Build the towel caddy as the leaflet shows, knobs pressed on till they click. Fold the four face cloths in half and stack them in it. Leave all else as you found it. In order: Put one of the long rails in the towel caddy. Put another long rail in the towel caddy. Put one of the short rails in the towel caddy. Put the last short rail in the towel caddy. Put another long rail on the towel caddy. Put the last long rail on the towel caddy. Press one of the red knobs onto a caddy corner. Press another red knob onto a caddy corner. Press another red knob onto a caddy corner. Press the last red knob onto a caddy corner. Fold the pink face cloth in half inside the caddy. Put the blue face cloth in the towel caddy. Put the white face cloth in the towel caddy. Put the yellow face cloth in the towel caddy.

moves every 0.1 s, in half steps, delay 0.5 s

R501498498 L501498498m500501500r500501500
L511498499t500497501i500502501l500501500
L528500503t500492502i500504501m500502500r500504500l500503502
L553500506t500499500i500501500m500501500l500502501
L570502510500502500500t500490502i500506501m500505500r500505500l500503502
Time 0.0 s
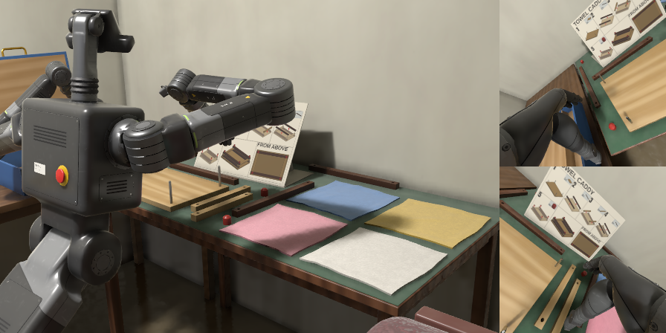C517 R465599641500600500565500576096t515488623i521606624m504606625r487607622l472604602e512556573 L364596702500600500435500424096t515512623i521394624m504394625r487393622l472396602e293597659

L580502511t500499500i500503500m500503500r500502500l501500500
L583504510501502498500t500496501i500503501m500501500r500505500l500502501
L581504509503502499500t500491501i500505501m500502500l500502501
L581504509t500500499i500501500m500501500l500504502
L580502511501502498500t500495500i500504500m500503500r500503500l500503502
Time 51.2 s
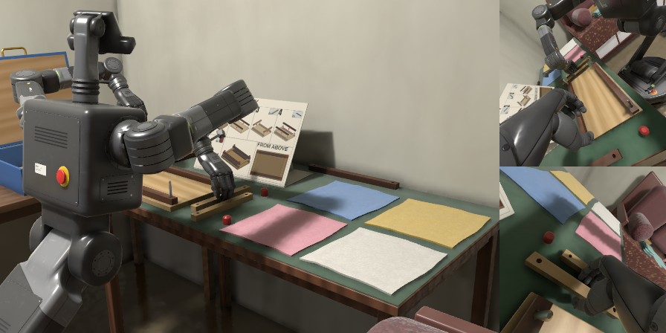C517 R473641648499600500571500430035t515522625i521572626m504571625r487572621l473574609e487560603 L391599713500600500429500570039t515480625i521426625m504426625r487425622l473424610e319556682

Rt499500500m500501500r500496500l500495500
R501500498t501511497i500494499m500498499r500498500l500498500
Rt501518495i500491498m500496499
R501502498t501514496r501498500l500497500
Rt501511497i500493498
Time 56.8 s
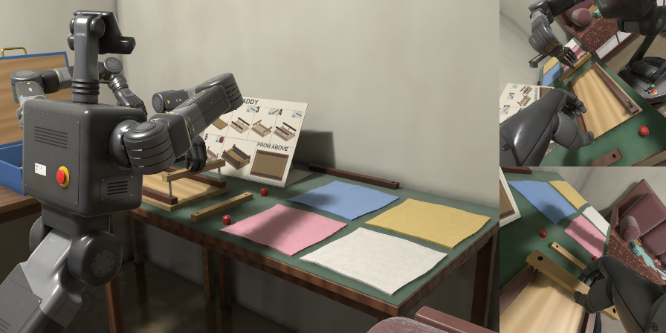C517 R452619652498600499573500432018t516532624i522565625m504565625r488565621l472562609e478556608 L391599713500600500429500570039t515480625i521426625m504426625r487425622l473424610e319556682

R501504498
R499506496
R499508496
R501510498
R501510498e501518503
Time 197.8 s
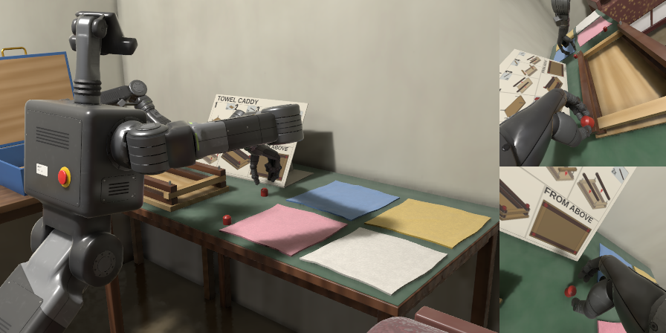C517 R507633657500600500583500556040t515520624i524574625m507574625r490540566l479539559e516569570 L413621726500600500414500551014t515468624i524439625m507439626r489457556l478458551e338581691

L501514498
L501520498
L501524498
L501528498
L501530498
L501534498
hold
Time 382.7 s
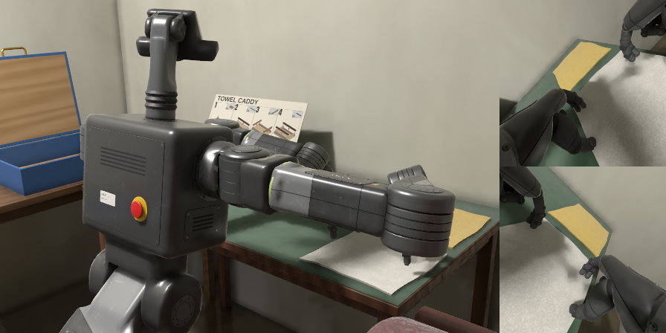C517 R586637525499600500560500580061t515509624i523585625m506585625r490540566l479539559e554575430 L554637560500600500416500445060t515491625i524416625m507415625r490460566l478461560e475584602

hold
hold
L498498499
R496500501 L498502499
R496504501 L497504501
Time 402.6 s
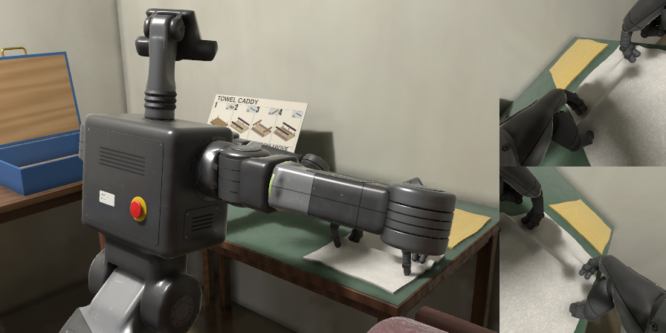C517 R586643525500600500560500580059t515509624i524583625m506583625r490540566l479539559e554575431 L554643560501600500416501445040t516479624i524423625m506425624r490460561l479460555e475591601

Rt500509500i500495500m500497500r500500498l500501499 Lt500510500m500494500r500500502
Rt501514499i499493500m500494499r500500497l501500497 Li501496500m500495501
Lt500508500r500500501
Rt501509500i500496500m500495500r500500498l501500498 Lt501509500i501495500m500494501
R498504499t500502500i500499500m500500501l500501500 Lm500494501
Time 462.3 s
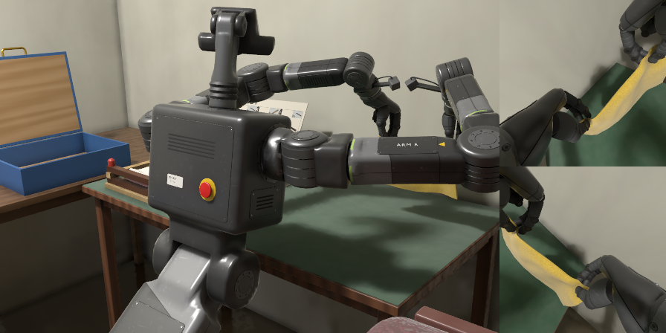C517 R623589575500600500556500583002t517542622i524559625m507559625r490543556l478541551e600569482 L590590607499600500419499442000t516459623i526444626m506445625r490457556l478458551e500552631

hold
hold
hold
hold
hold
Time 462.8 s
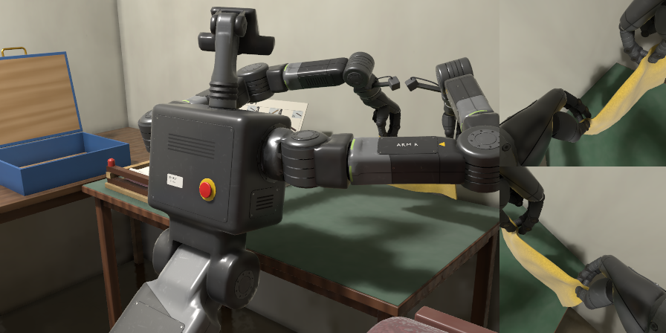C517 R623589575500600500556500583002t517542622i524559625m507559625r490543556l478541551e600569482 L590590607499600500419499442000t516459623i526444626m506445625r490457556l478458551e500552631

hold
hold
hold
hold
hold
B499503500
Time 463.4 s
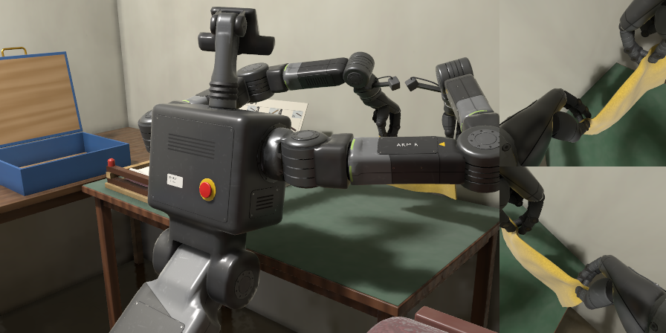C517 R623589575500600500556500583002t517542622i524559625m507559625r490543556l478541551e600569482 L590590607499600500419499442000t516459623i526444626m506445625r490457556l478458551e500552631

B496510500
B492520500
B488530500
B484539500
B481546500
B479552500
R499498497500502500500 B477557500
B476560500
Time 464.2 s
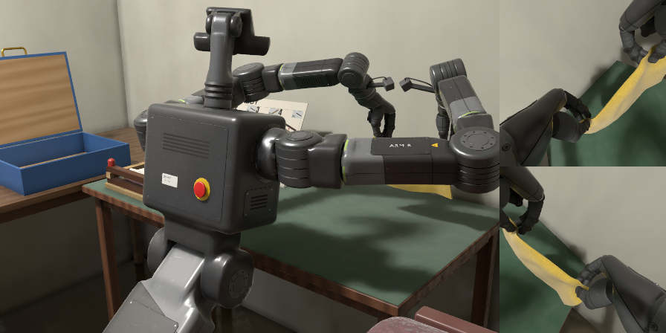C517 R618590577499600500556500583002t517542622i524559625m507559625r490543556l478541551e596569484 L584590609498600500419499442000t516459623i526444626m506445625r490457556l478458551e496552633

B475562500
R498498499 B475562500
B476561500
B478556500
B479552500
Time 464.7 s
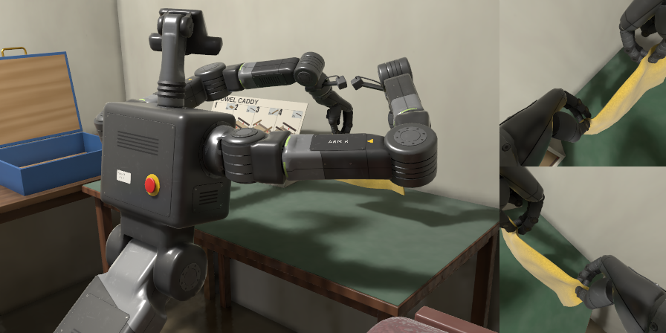C517 R589589587500600500557500582002t517542622i524559625m507559625r490543556l478541551e569569493 L556590619499600500419499442000t516459623i526444626m506445625r490457556l478458551e469552642

B482544500
B485538500
B488529500
B492520500
B496509500
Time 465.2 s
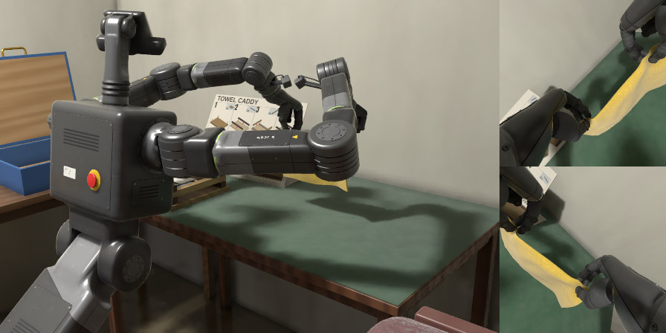C517 R556589598500600500557500582002t517542622i524559625m507559625r490543556l478541551e536569504 L522590631499600500419499442000t516459623i526444626m506445625r490457556l478458551e436552653

hold
hold
hold
hold
hold
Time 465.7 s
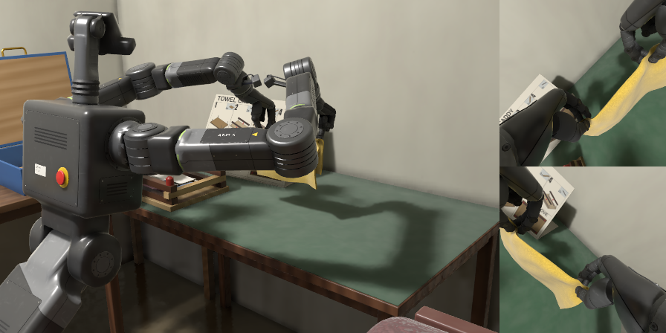C517 R539589604500600500557500582002t517542622i524559625m507559625r490543556l478541551e517569511 L505590636499600500419499442000t516459623i526444626m506445625r490457556l478458551e417552660

hold
hold
hold
hold
hold
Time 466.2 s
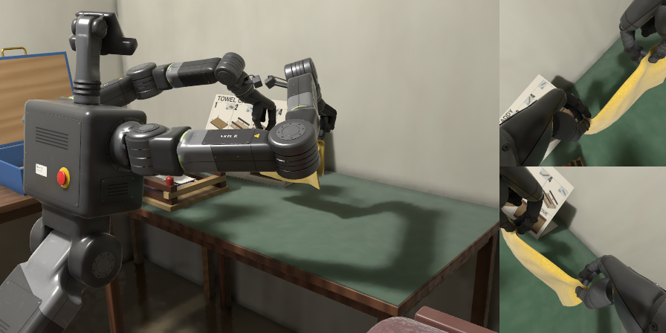C517 R539589604500600500557500582002t517542622i524559625m507559625r490543556l478541551e516569511 L506590636499600500419499442000t516459623i526444626m506445625r490457556l478458551e417552660

hold
hold
hold
hold
hold
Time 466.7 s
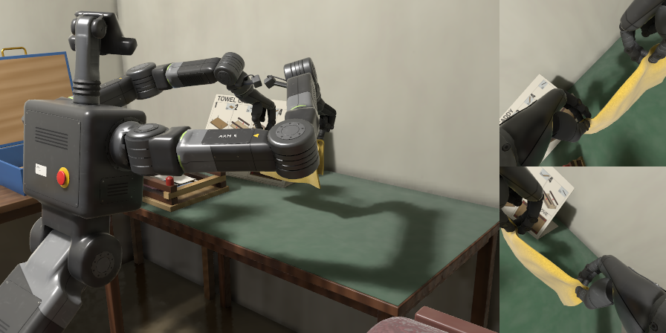C517 R539589604500600500557500582002t517542622i524559625m507559625r490543556l478541551e516569511 L506590636499600500419499442000t516459623i526444626m506445625r490457556l478458551e417552660

hold
hold
hold
hold
hold
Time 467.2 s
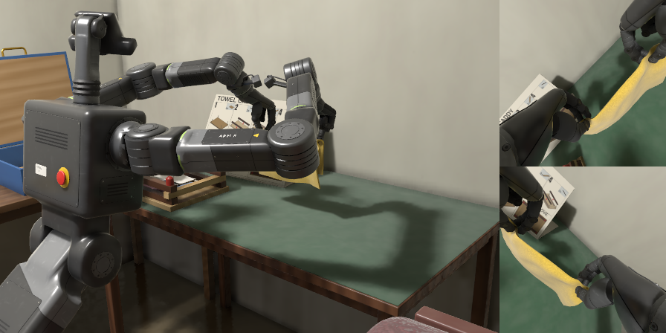C517 R539589604500600500557500582002t517542622i524559625m507559625r490543556l478541551e516569511 L506590636499600500419499442000t516459623i526444626m506445625r490457556l478458551e417552660

hold
hold
R482496505 L482496505e489490509
R465496510 L465496510e476486522
R448496517 L448494517e461490538
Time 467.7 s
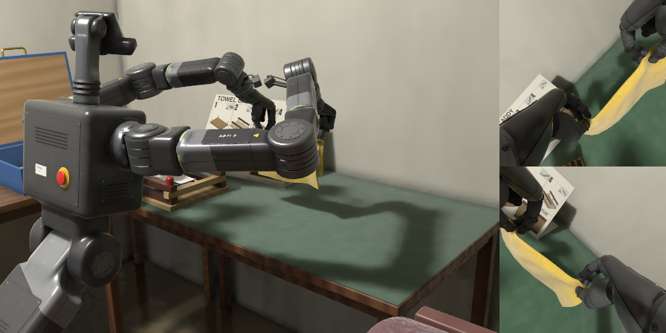C517 R539589604500600500557500582002t517542622i524559625m507559625r490543556l478541551e516569511 L506590636499600500419499442000t516459623i526444626m506445625r490457556l478458551e417552660

R437496520 L439494520e454496544
R431498520 L432494522501502498500e454498544
R431496520500502500500 L432494522e450498543
R432496522 L434494523e447498542
R432498522 L433496525
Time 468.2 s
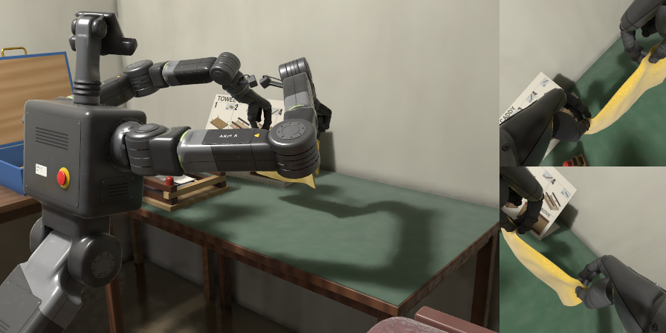C517 R535589605500600500557500582002t517542622i524559625m507559625r490543556l478541551e516569511 L502590637499600500419499442000t516459623i526444626m506445625r490457556l478458551e414550662

R435498525 L434496527
R438496530 L437496532
R438496537 L440496537
R441498540 L443498540
R442498542 L444498543e436504530
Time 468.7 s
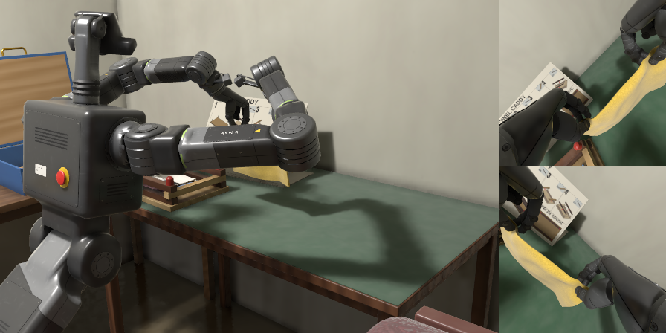C517 R518589611500600500558500582002t517542622i524559625m507559625r490543556l478541551e518567516 L485589643500600501418501443000t516459623i526444626m506445625r490457556l478458551e401549674

R445498545 L445498545
R445498545 L445496545
R445498545 L445498545
R447498546e493482567 L447498546
R447498546e489480568 L447498546
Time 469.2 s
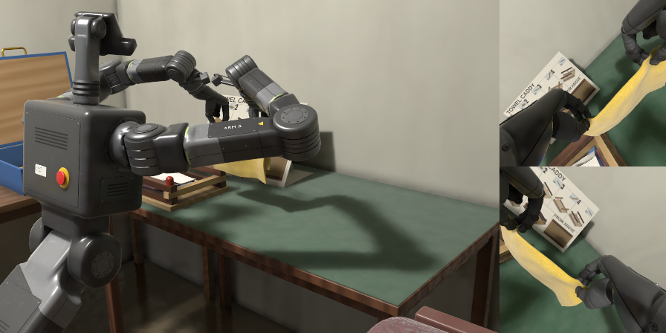C517 R503589619500600500558500582002t517542622i524559625m507559625r490543556l478541551e520565529 L470589652500600500418500443000t516459623i526444626m506445625r490457556l478458551e387551683

R447496546 L447498546
R446498544 L448498544
R447498546 L448498544
R447498546 L448498544
R448498544 L447498546e428512502
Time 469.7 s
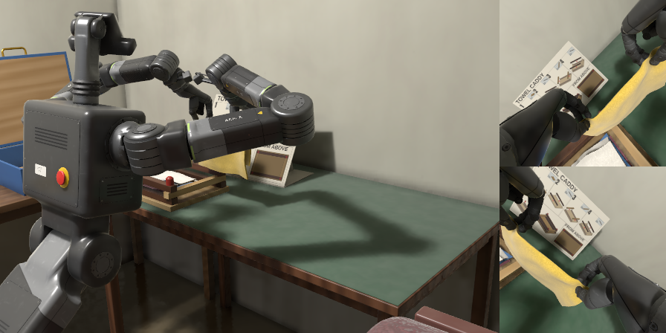C517 R490589631500600500558500582002t517542622i524559625m507559625r490543556l478541551e519561546 L457588664500600500418500443000t516459623i526444626m506445625r490457556l478458551e370553689

R448498544 L448496544
R448498544 L448496544500500500500
R450498545 L450498545
R452500545 L452502545
R452502545 L454502546
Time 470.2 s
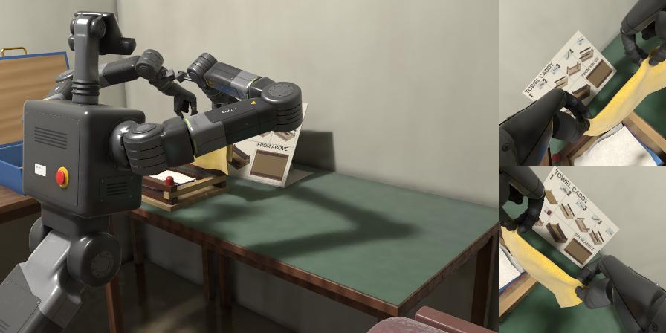C517 R476589644500600500558500582002t517542622i524559625m507559625r490543556l478541551e515557564 L444589676500600500418500443000t516459623i526444626m506445625r490457556l478458551e353557691

R453504548 L455504549
R457506549 L457506549
R459510550 L459510550
R461516548 L461516548
R468528542 L467526544
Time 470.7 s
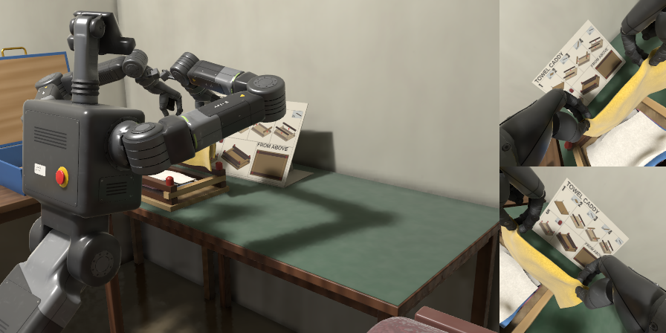C517 R463589656500600500557500582002t517542622i524559625m507559625r490543556l478541551e507555580 L430589689500600500418500443000t516459623i526444626m506445625r490457556l478458551e337561690

R476538534 L477536532e470510488
R488536519 L488536517e482506492
R496528505 L496528505e489508496
R501516496 L501516498
hold
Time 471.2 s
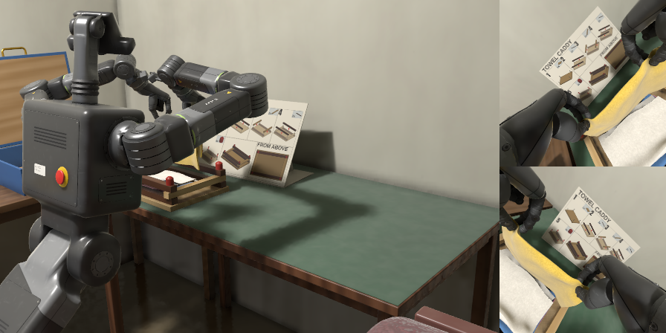C517 R452593669500600499557501582002t517542622i524559625m507559625r490543556l478541551e496555593 L420592702500600500418500443000t516458623i526444626m506445624r490457556l478458551e325566687

hold
hold
hold
hold
hold
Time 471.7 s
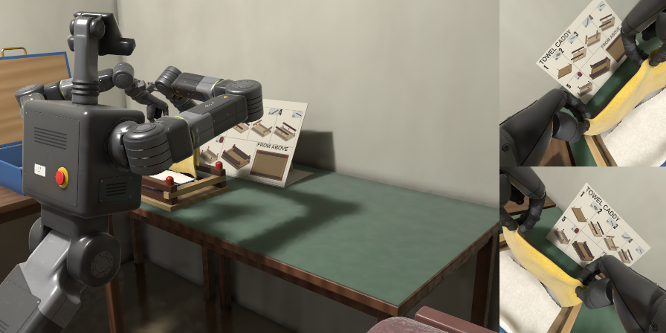C517 R450601673500600500557500582002t517542622i524559625m507559625r490543556l478541551e493559598 L417600706500600500418500443000t516458623i526444626m506445624r490457556l478458551e321568685

R504498495 L504498495
R506498496
hold
hold
hold
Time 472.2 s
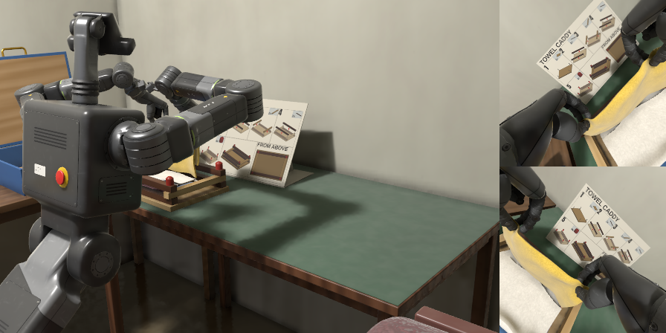C517 R450600673500600500557500582002t517542622i524559625m507559625r490543556l478541551e493559597 L417600706500600500418500443000t516458623i526444626m506445624r490457556l478458551e321568685

hold
R499498496
hold
hold
hold
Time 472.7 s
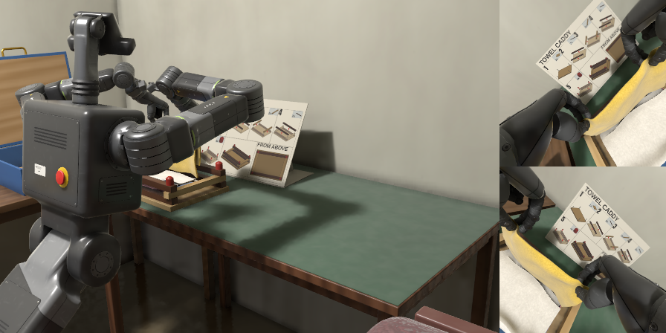C517 R450600673500600500557500582002t517542622i524559625m507559625r490543556l478541551e494559597 L418600706500600500418500443000t516458623i526444626m506445624r490457556l478458551e321568686

hold
R501502498 L503502499
R503506499 L503504499
R502508501 L503508499
R504506501 L502508501
R503506499 L502508501
R501506498 L503506499
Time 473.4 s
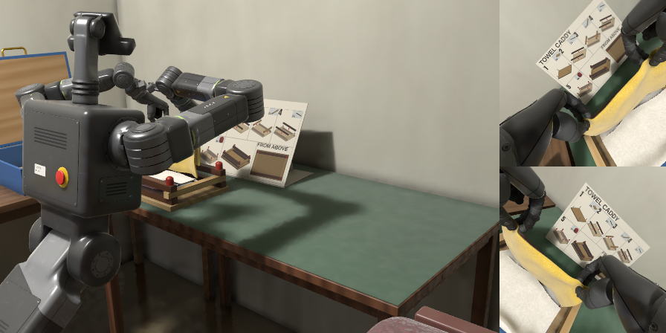C517 R450600673500600500557500582002t517542622i524559625m507559625r490543556l478541551e494559597 L418600706500600500418500443000t516458623i526444626m506445624r490457556l478458551e321568686

R496506492 L498504493
R491506489 L491504489
R490506486 L488504486
R488504486 L488504486
R488504486 L490504486
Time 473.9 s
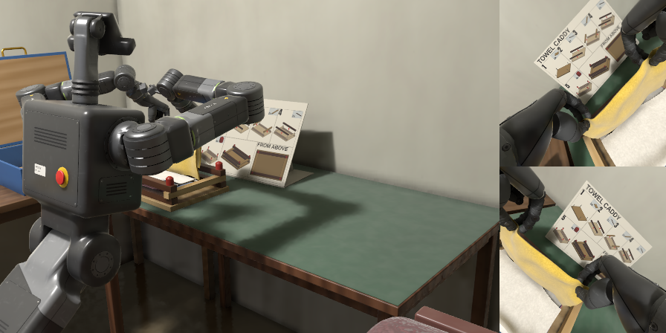C517 R451603673500600500557500582002t517542622i524559625m507559625r490543556l478541551e494560597 L418602706500600500418500443000t516458623i526444626m506445624r490457556l478458551e321569686

R490506486 L490506486
R491510489501500498500 L489508488501500498500
R493514489 L490512491
R493516489503500499500 L492516491501500498500
R493516489 L495516490
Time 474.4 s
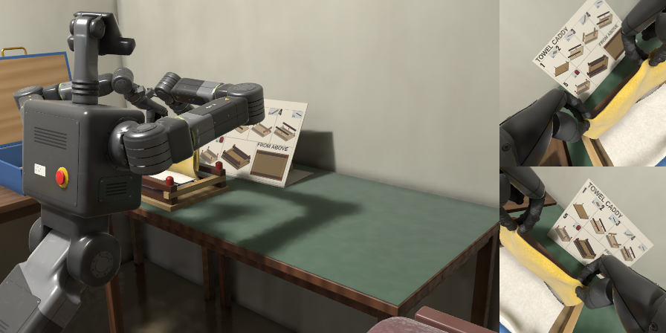C517 R449605671500600500557500582002t517542622i524559625m507559625r490543556l478541551e494561597 L416604704500600500418500443000t516458623i526444626m506445624r490457556l478458551e319570685

R492514487503500499500 L492514487503500499500
R490514486 L488514486
R486514485503500499500m499486494 L486514485501500496500
R488514486 L488514486
R493508489501500498500 L493508489
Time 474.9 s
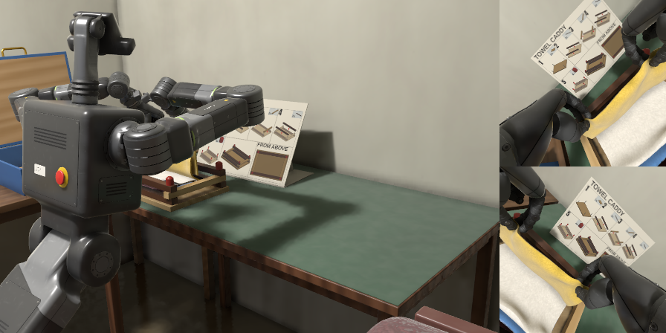C517 R447608669501600501557499582002t517542622i524559625m507559625r490543556l478541551e494562598 L414607702501600500418501443000t516458623i526444626m506445624r490457556l478458551e316571683

Rt501523489i497484494
hold
hold
R499498496 L497498495
R496502492502500501500 L496502494503500499500
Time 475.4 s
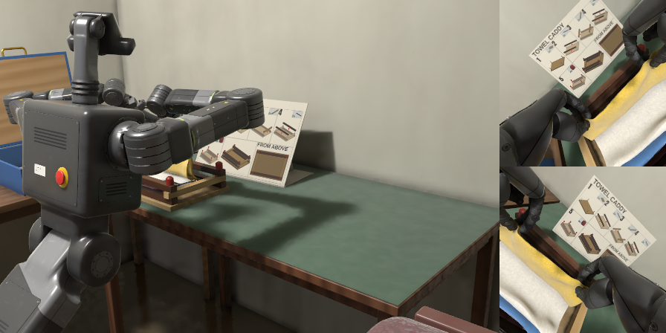C517 R444612666502600502557497582002t518542622i524559625m508559625r490543556l478541551e494564598 L411612699503600501418503443000t516458623i526444626m506445624r490457556l478458551e311572681

R494506492 L494504492
R492506491503500499500 L492506491
R492506491 L493506489
R493506489 L493506489501500498500
R495506490 L494506492
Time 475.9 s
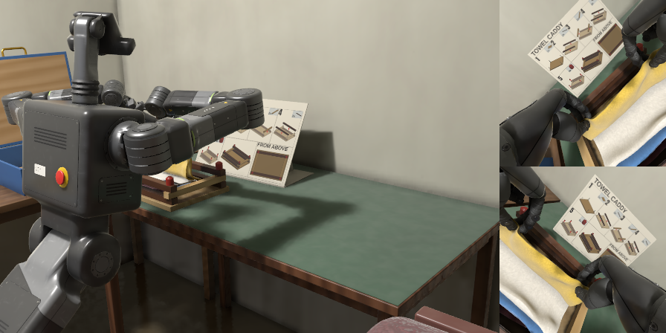C517 R443613666502600502557497582002t518542622i524559626m508559625r490543556l478541551e493564598 L411612698503600501418503443000t516458623i526444626m506445624r490457556l478458551e311573680

R495506490503500499500 L494506492
R494506492 L493504489
R492506491 L493504489503500499500
R492504491 L492504491
R493504489501500498500 L494506492
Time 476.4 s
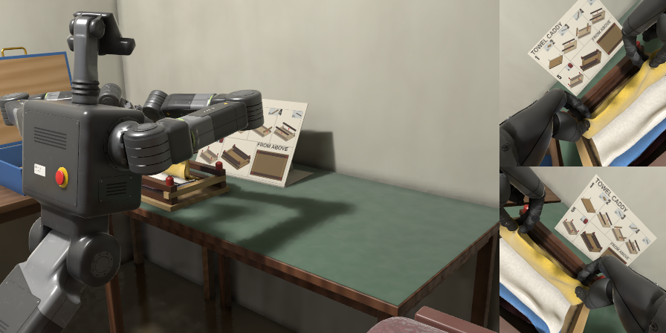C517 R441615664503600504557495582002t518542622i524559626m508559625r490543556l478541551e493565599 L409615697505600502418505443000t516458623i526444626m506445624r490457556l478458551e309573679

R495506490 L494506492501502498500
R494506492503500499500 L494506492
R492506491 L492504491
R492506491 L493504489
R495506490 L495506490503500499500
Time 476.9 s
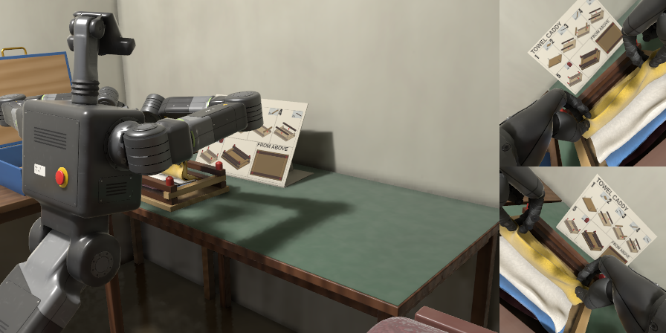C517 R440617662503600505557494582002t518542622i524559626m508559625r490543556l478541551e493566599 L407617695505600504418506443000t516458623i526444626m506445625r490457556l478458551e306574677

R495506490503500499500 L494506492
R495506490 L494506492501500498500
R492506491 L492506491
R494506492 L493506489
R492506491 L493504489
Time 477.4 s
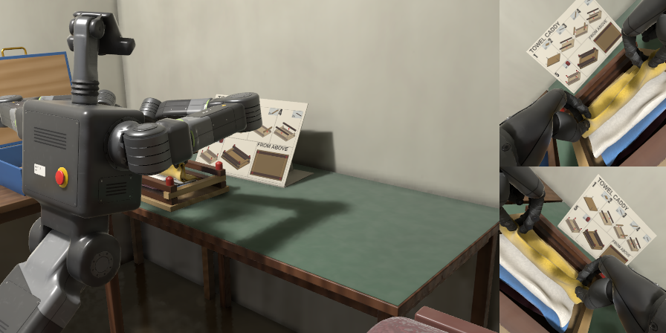C517 R438619661504600506557493582002t518542622i524559626m508559625r490543556l478541551e492567600 L406619693506600504418507443000t516458623i526444626m506445625r490457556l478458551e304574675

R493506489503500499500 L494504492503500499500
R493504489 L492504491
R493504489 L493506489
R492504491 L493504489
R494506492501500498500 L494504492501500498500
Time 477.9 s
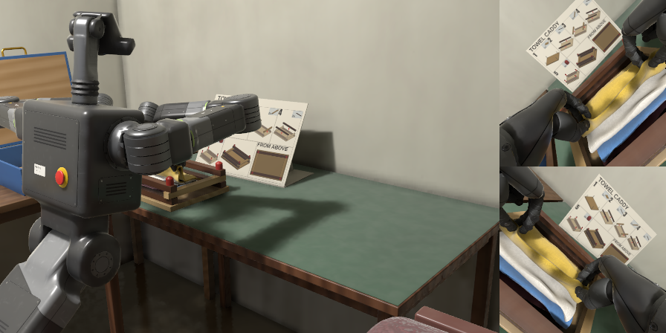C517 R436621659505600507557492582002t518542622i524559626m508559625r490543556l478541551e491568601 L404621692507600504418509443000t516458623i526444626m506445625r490457556l478458551e302574674

R494504492 L494504492
R493504489 L492504491
L494502492
R497502495
hold
